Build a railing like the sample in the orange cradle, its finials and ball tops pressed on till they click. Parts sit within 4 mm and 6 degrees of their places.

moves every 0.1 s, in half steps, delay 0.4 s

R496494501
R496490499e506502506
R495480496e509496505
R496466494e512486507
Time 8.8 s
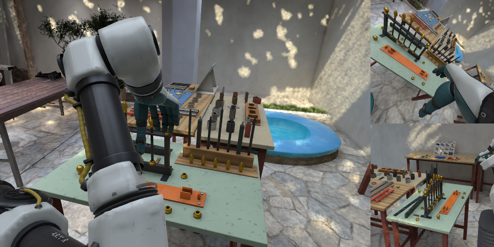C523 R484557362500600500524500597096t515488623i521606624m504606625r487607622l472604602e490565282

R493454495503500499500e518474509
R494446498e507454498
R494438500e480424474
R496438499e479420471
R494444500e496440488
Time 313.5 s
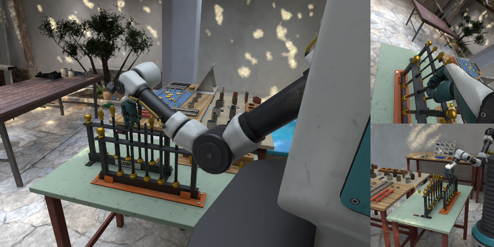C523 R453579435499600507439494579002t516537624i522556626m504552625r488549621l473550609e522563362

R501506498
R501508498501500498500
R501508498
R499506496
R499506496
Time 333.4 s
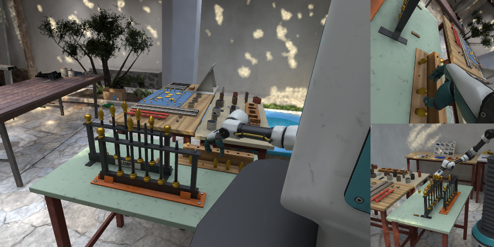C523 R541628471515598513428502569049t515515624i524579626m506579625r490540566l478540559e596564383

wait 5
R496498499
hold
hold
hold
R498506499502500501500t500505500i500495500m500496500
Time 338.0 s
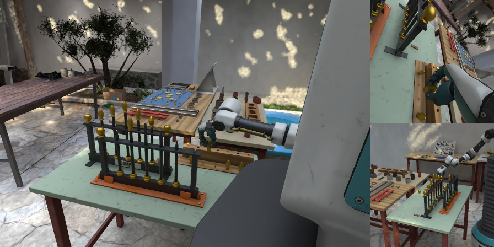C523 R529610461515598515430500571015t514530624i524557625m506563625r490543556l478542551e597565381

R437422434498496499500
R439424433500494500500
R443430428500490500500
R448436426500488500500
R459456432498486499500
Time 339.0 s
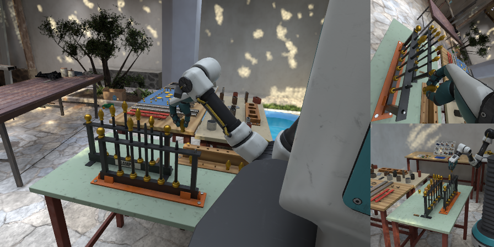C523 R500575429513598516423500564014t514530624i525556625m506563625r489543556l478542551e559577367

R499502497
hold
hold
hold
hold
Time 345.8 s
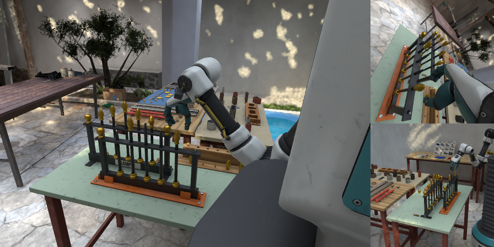C523 R499574426511598517420499560050t515515624i524579625m506579625r490541563l479539558e560578365

R571560556500506500500
R570562553500506500500
R569566551500506500500
R570570549500506500500
R568572546
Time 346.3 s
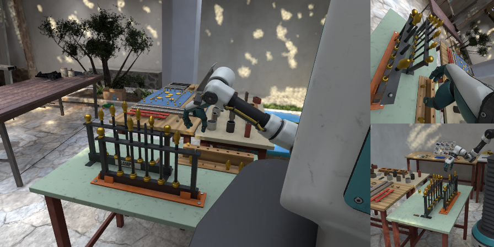C523 R516585442513598516424500565049t515515624i524579625m506579625r490540566l479539559e593567382

R569574544502504501500
R570576542
R569576540501504498500
R565578537
R559574532
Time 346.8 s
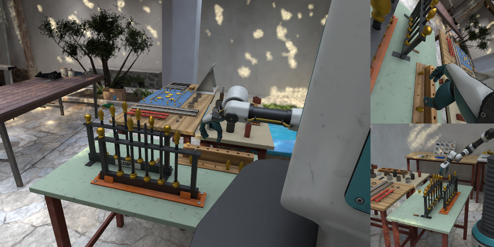C523 R534602455514598515427500568049t515515624i524579625m506579625r490540566l479539559e612552386

R550566527
R537552520
R524538511
R511522504
R504510499
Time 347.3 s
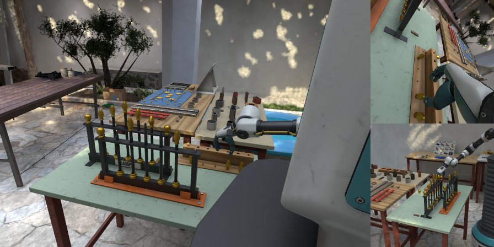C523 R551622465515598514428501570049t515515624i524579625m506579625r490540566l479539559e614554384

R500502500
hold
hold
hold
hold
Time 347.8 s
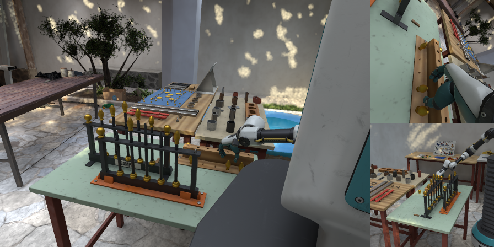C523 R557632468515598515428500570049t515515624i524579625m506579625r490540566l479539559e611557382

hold
R499508497500502500500t500505500i500495500m500495500
R499518497
R497528497t500505500i500495500m500495500
R496530499t500504500i500495500m500495500
R496526499t500504500i500495500m500495500
R499518497t500504500i500495500m500495500
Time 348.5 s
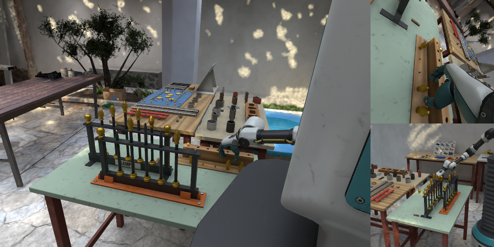C523 R558633469515598515429500570045t515517624i524577625m506577625r490540566l479539559e610558382

R499508497t500504500i500495500m500495500
Rt500504500i500495500m500495500
Rt500504500i500495500m500495500
Rt500505500i500495500m500495500
Rt500505500i500495500m500495500
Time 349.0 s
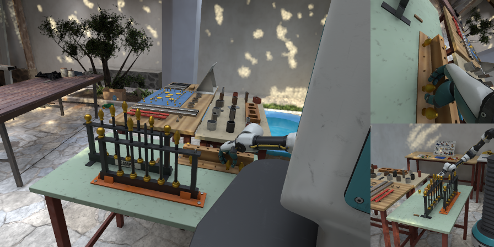C523 R557640468515598515429500570031t515523624i524569625m506569625r490540566l479539559e604563380

Rt500505500i500495500m501500500
Rt500499500m500501500
Rt501512497i499495498m500494498r500500499l500500499
Rt502522493i498490496m499488495r500500497l500500498
R500486500t501515495i498494497m500493497l501500497
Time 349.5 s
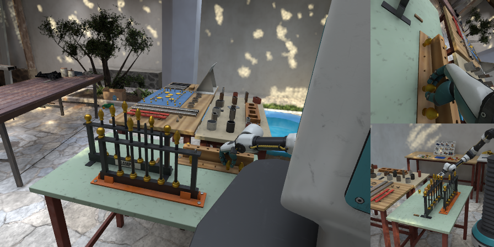C523 R557640469515598515429500570020t515528625i524562626m506563626r490540566l479539559e604563380

R500464500t501517495i498493498m499492497r500500497
R496442499t502519493i498492497m499491496r500500497l501501497
R489432496t502520493i498491497m499490496
R472426494r500500497l500500498
R452422491500498500500m500489496r500500497l500500498
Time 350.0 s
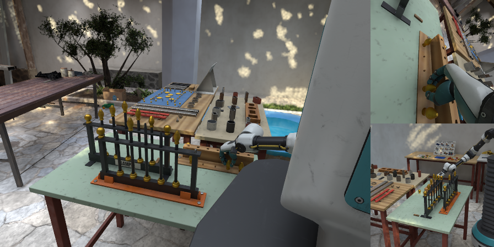C523 R557639469515598515429500570017t515530624i524561625m506563625r490540563l479539557e604563380

R429418489500496500500t501521493i498490496m500489495l500500498
R417416487t501519494i499490497r500501498l500501498
R411416487498498499500r500501498l500501498
R409416486498498499500
R407418485
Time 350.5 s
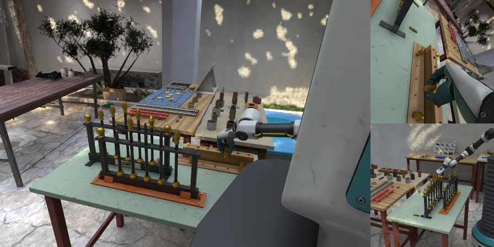C523 R551622468515598515428500570016t515530624i523561625m506563625r490540559l479539554e612555384

R406420485500498500500i498492497r499501499l500501499
R406420485500498500500
R404420482
R405424480m500490496r500502499
R403426480
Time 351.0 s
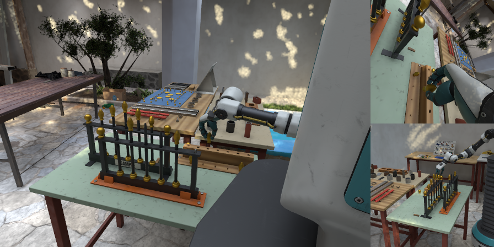C523 R529602465515598515427501569016t515530624i524560625m506562625r490541557l478541551e601559387

R403428480
R402430477
R400432476
R399434474
R398440471
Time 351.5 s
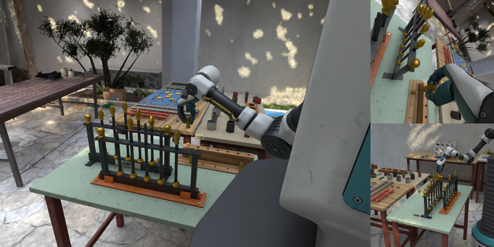C523 R505583461515598515427501568016t515530624i524560625m506563625r490543556l478541551e572566387

R395442466500502500500
R394450464
R393456461502502501500
R392470457502502501500
R394484453
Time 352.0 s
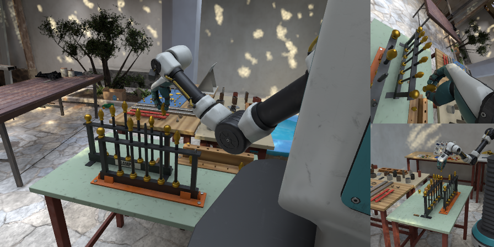C523 R479568455515598514427501568016t515530624i524560625m506563625r490543556l478541551e538561382

R400504453500502500500
R416522457502502501500t501521493i498491497m500489495
R436542464502502501500t501524491i498489496m500487494
R455558471t501527490i498488496m500486494
R473558480t501519494i498492497m499489496
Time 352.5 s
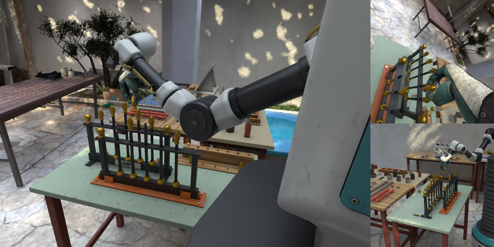C523 R452560445515598514428501569016t515530624i524560625m506563625r490543556l478541551e514548373

R490548488t501521493i498491497m499489495
R496530492t502520493i498492497
R499516496
R499506497
hold
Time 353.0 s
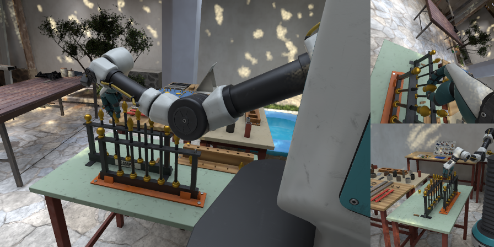C523 R438573438516598514429501570016t514530624i524560625m506563625r490543556l478541551e508545366

hold
R501494496
hold
hold
hold
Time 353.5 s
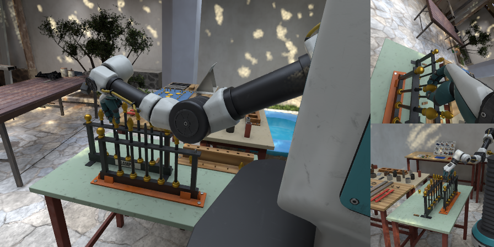C523 R438577438515598515429501570016t514530624i524560625m506563625r490543556l478541551e508546365

hold
hold
R501496496
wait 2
R501498496
R501502496
R502506494501500503500
R500508494
R500510494503500503500
R499508496
R501508496t503519494
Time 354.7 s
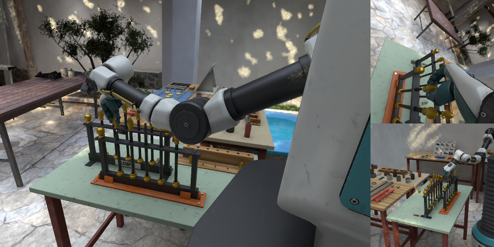C523 R438577438515598515429501570016t514530624i524560625m506563625r490543556l478541551e509547365

R501506498
R501510498
R501510498
R501508496
R501508496
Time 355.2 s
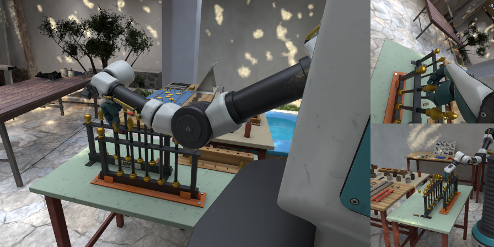C523 R438580437513598516429498570016t515530624i524560625m506563625r490543556l478541551e510549364

R501508496
hold
hold
Rt502524491i498490496m500487494
R501504498t503527490i498488496m499486494
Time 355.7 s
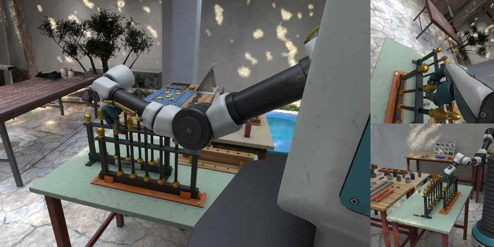C523 R438584437514598516429498570016t515530624i524560625m506563625r490543556l478541551e510550364

R501506496t503528489i498488495m499485493
R501510496
R501512496
R501516496
R503518497
R504522495
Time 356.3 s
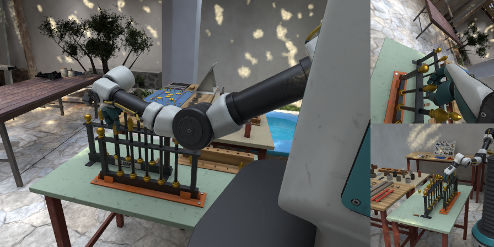C523 R438584437513598516429498570016t515531624i524560625m505563625r490543556l478541551e510550364

R504524495
R498498499500500500500
hold
R498498499
hold
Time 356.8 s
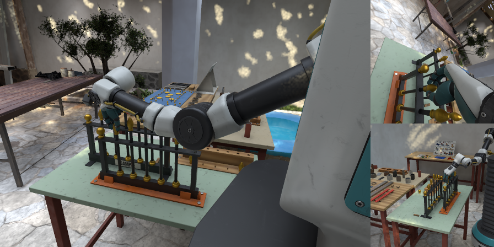C523 R438584438513598517429497570015t514531624i524559624m505562625r490543556l478541551e510550364

hold
hold
R502494494
R505490493
Rt503523492i498490497
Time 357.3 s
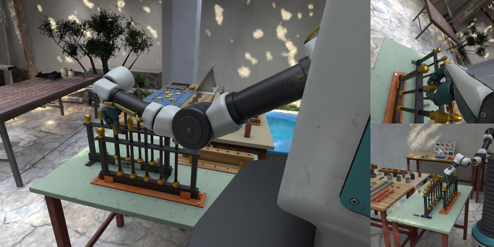C523 R438584438513598517429497570015t514531624i524559624m505563625r490543556l478541551e510550364

R501490496t502518494i498493498m501488495
Rt502521493i498491497m500486494
Rt502524491i498489496m500485493
R501492496t503527489i497487495m499484492
hold
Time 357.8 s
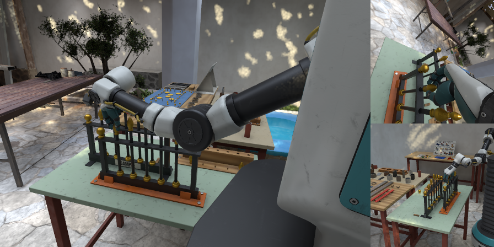C523 R438584437513598516429498570015t515531624i524560625m505563625r490543556l478541551e511550363

hold
Rt503526490
hold
R501496496t501514496i499493498m500491497
R501498496t500501500i501500500m500499500
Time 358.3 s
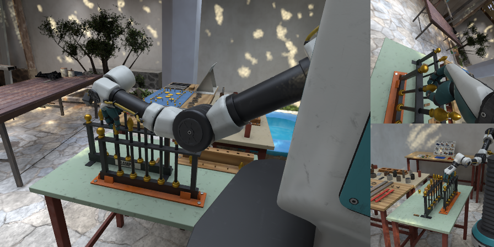C523 R438583437513598517429497570016t515531624i523560625m505563625r490543556l478541551e511550363

R501500496t500498500i500502500m500502500
Rt500496500i500504500m500504500
R501486498t500490500i499512500m500510499r500499502l500499501
R501464498t500484500i500519500m501517499r500497503l501498505
R501440498t500488500i500515500m501512500r500498506l500499504
R499424496t500494500i500507500m501506500r500499504l501498504
R504420495r500500503l501499505
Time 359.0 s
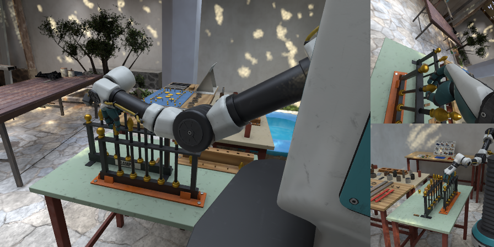C523 R438584437513598517429497570021t515528624i524563625m505566626r490543556l478541551e511551363

R512428496500502500500i500499500m500499500r500500502
R530452500498504499500r500500502l500501503
R549474507500506500500r500500502l500500501
R572496511501508498500r500500502l500500501
R595512513499506497500r500500502
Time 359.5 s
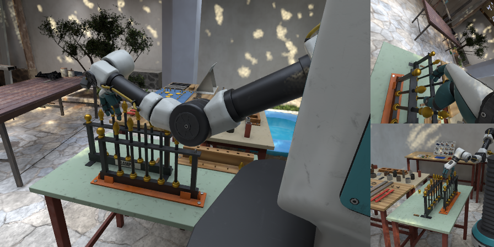C523 R438570437512598517429497570050t515515624i523579625m506580625r490541561l479539556e508547364

R609518512498504499500r500500502
R616520510
R618522504501502498500
R615524499
R615530493499502497500
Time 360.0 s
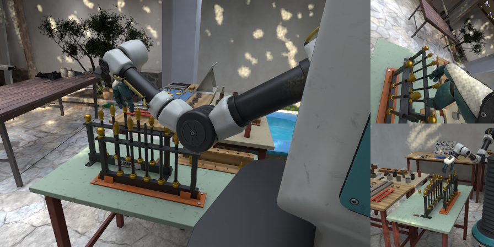C523 R452565440514598516432497574049t515515624i523579625m506579625r490540565l479539560e514553366

R614532490
R612536485498500499500
R610540478
R608544471498498499500
R603546467
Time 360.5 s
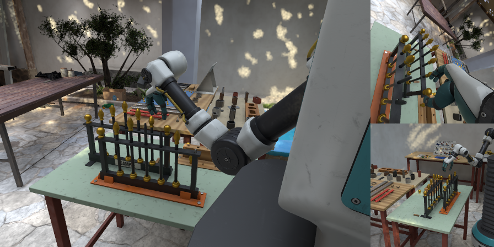C523 R481572441514598516433498575049t515515624i523579625m506579625r490540566l479539560e537569369

R599552462499498497500
R595558456501498498500
R586562450500496500500
R581564447
R576570444498496499500
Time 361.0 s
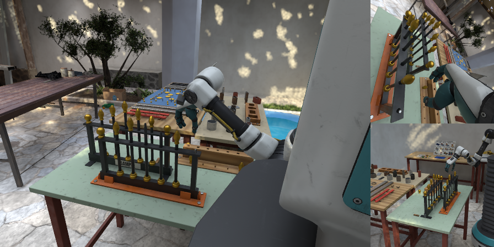C523 R509583436514598515433498574049t515515624i523579625m506579625r490540566l479539560e574576370

R571574441
R560574439498498499500
R554576439498498499500
R543568447
R528554457501498498500
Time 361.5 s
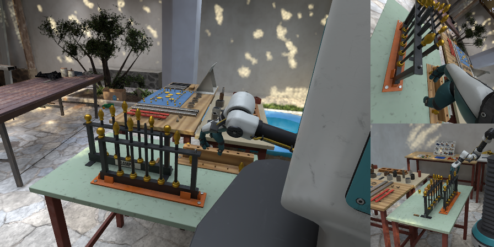C523 R531600424514598516431498572049t515515624i523579625m506579625r490540566l479539560e613567365

R515536471
R505516487
hold
hold
hold
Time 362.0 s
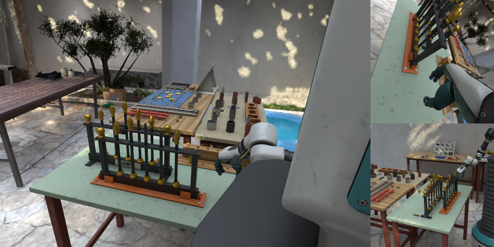C523 R544617410514598515430499571049t515515624i523579625m506579625r490540566l479539560e624564347

hold
hold
R496498501
R493500502
hold
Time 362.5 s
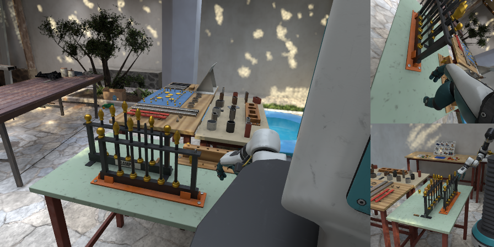C523 R545619408515598515429499571049t515515624i523579625m506579625r490540566l479539560e624564344

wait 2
B499499502
B494497508
B487494517
B479491527
B472488537
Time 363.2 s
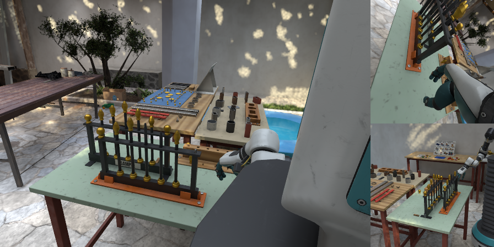C523 R545620409515598515429499571049t515515624i523579625m506579625r490540566l479539560e624565344

B467484546
B461481553
B458479558
B455478562
B453476565
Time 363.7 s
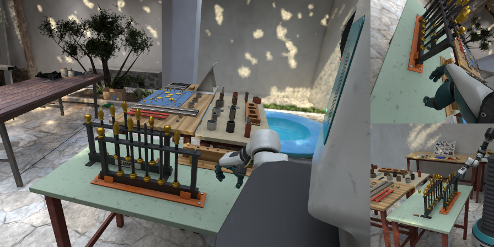C523 R545620407514598516424500565049t515515624i523579625m506579625r490540566l479539560e629565348

B451476566
B452476565
B455477562
B458479558
B461481554
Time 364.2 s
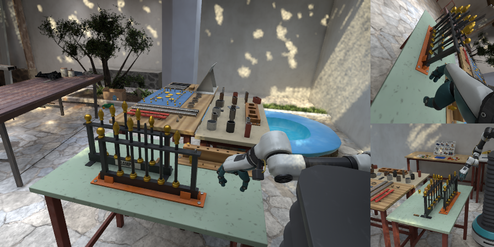C523 R546620401510598519412500548049t515515624i523579625m506579625r490540566l479539560e640565361

B466484546
B473487537
B479490529
B486494519
B493497509
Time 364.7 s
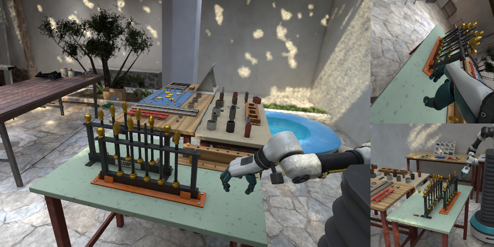C523 R549620397505598520404499528049t515515624i523579625m506579625r490540566l479539560e649565377

B498498503
B498496502
B496494505
B493490508
B491487511
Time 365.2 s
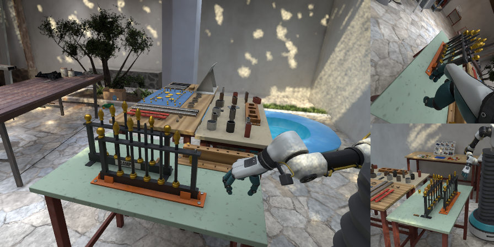C523 R551620395503598521402499519049t515515624i523579625m506579625r490540566l479539560e651566384

B488483513
B486481515
B485479517
B484476519
B482473521
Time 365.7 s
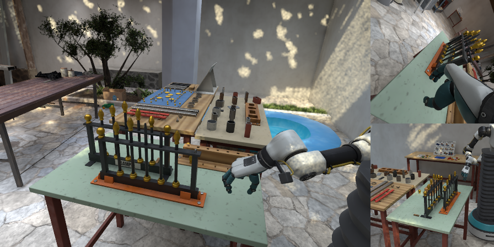C523 R551619397503598521401499517049t515515624i523579625m506579625r490540566l479539560e653565390

B480471523
B479469525
B478468526
B477466528
B476465529
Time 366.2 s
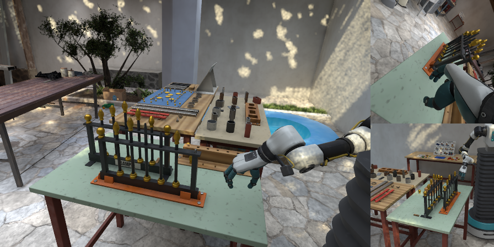C523 R553619404502598521401499511049t515515624i523579625m506579625r490540566l479539560e655565403

B475463530
B474462530
B474462530
B474461530
B474461531
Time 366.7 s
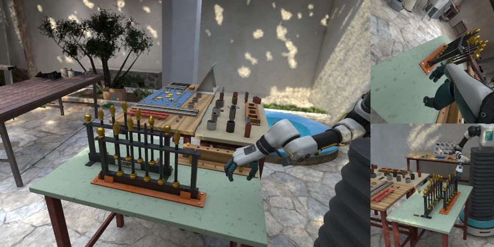C523 R555619415500598521400499501049t515515624i523579625m506579625r490540566l479539560e657565423

B474461531
B474462531
B475463530
B475464529
B476465528
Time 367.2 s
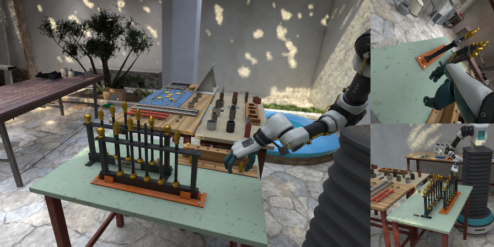C523 R556619427497598521400499491049t515515624i523579625m506579625r490540566l479539560e656565447

B477466527
B478468526
B479469524
B481472522
B483474520
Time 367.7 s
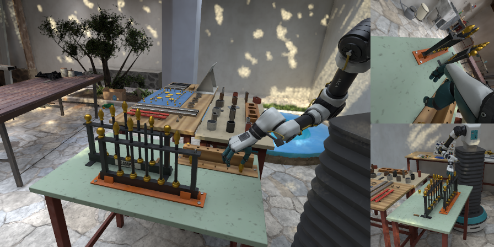C523 R556620439495598521402499480049t515515624i523579625m506579625r490540566l479539560e654565469

B484478519
B486480517
B488482514
B490485512
R499498497 B491488510
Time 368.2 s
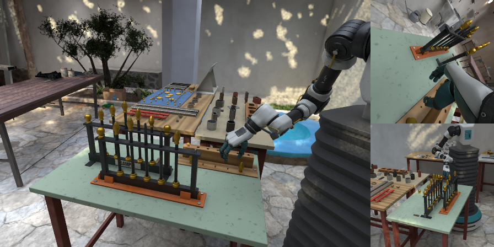C523 R555620450494598520404499472049t515515624i523579625m506579625r490540566l479539560e650565487

B494491507
B496494504
hold
hold
hold
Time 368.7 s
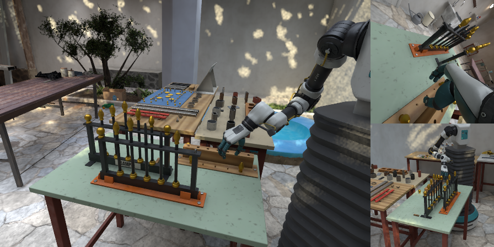C523 R554620455493598520406499467049t515515624i523579625m506579625r490540566l479539560e647565497

R518500504
R537506516500498500500
R557518525500494500500
R564530530500492500500
R561538531500494500500
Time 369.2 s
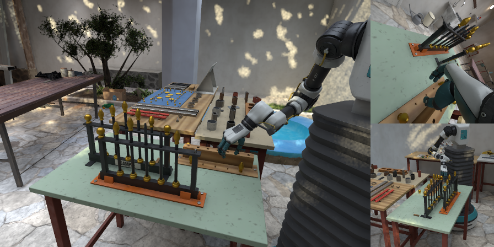C523 R554619455492598520406499467049t515515624i523579625m506579625r490540566l479539560e646565499

R549540524501494498500
R532534516
R518524509
R508514503
R503508499
